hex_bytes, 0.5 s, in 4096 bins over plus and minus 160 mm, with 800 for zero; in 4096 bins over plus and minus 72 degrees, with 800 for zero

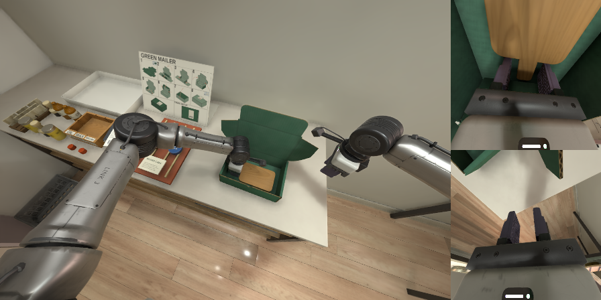R 343 449 211, 0 100 0, 63 0 78, 28. L 53 634 294, 0 100 1, -37 1 -93, 49. Base. Head 18 58. Camera 1470, 0 85 53, 100 0 0

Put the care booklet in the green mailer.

800800800800800800B487DF80851A8008008007A7800800800800800
